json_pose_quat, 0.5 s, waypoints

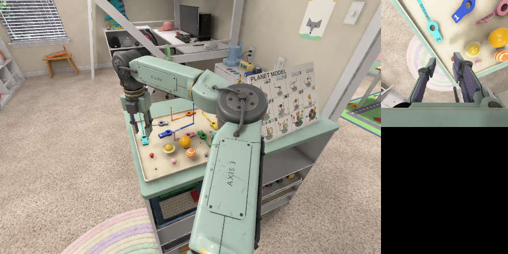R 779 138 120, 0 0 -100, -22 -97 0, 39. Base. Camera 242 -6 533, 79 -6 -61, -7 -100 0
{"arm": {"position": [0.779, 0.138, 0.120], "rotation": [0.001, -0.994, 0.113, 0.001], "gripper": 0.039}, "base": [0.000, 0.000, 0.000]}

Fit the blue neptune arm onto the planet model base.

{"arm": {"position": [0.843, 0.095, 0.079], "rotation": [-0.001, -0.887, 0.462, 0.001]}}
